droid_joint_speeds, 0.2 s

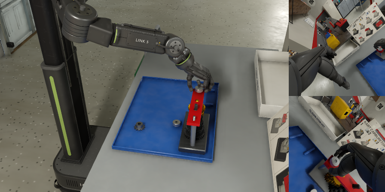R joints 63 58 -84 81 64 -37 23, 597 -340 149, 0 0 -100, 98 18 0, 37, tips 13 14 104, 20 64 105, 5 64 106, -8 34 56, -18 33 51. L joints 135 0 -112 88 -81 68 -95, 500 -102 486, 0 0 -100, -100 0 0, 81, tips 13 10 103, 18 -89 104, 3 -90 105, -11 -90 102, -24 -88 86. Torso joints 887. Base. Camera 644 -1302 797, -20 79 -58, 98 22 -4

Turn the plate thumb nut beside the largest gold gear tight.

[0.00, -0.01, 0.00, 0.00, 0.00, 0.00, 0.00, 0.53, 0.000, 0.000, 0.000, 0.000, 0.000, 0.000, 0.000, 0.000, 0.000, 0.000, 0.000, 0.000, 0.000, 0.000, 0.000, 0.00, 0.00, 0.00, 0.00, 0.00, 0.00, 0.00, 0.00, 0.000, 0.000, 0.000, 0.000, 0.000, 0.000, 0.000, 0.000, 0.000, 0.000, 0.000, 0.000, 0.000, 0.000, 0.000, 0.000, 0.000, 0.000, 0.00]
